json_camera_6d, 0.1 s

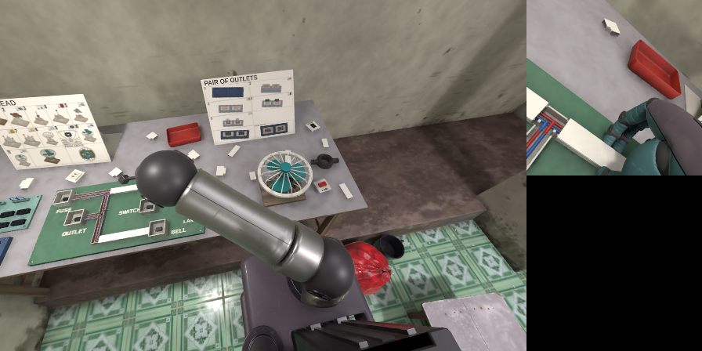R -399 21 886, 1 55 83, -22 -81 54, 21, tips 15 26 124, 24 62 125, 7 62 125, -10 43 56, -22 42 51. Base. Camera 1607, 0 -55 -83
{"arm": {"position": [-0.399, 0.021, 0.886], "rotation": [-0.976, 0.187, -0.108, -0.216, -0.814, 0.539], "gripper": 0.021, "thumb": [0.015, 0.026, 0.124], "index": [0.024, 0.062, 0.125], "middle": [0.007, 0.062, 0.125], "ring": [-0.010, 0.043, 0.056], "little": [-0.022, 0.042, 0.051]}, "base": [0.000, 0.000, 0.000]}

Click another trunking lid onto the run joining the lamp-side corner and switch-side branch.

{"arm": {"position": [-0.399, 0.025, 0.892], "rotation": [-0.976, 0.187, -0.108, -0.216, -0.813, 0.541], "gripper": 0.005, "thumb": [0.023, 0.078, 0.093], "index": [0.019, 0.035, 0.112], "middle": [0.004, 0.034, 0.108], "ring": [-0.010, 0.042, 0.057], "little": [-0.021, 0.042, 0.051]}, "base": [0.000, 0.000, 0.000]}
